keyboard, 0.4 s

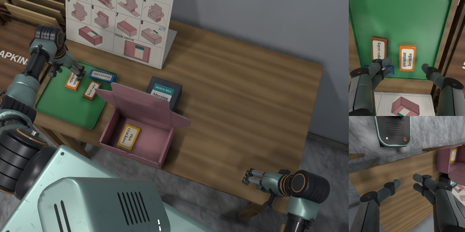R 245 1095 203, -37 91 20, -80 -42 43, 26, tips 0 -22 145, 12 21 146, -12 21 147. L -392 1197 637, 0 100 0, -95 0 32, 63, tips 0 40 146, 12 -40 147, -12 -40 147. Base. Camera 1279, 0 93 36, 100 0 0

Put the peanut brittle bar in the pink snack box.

L> w2
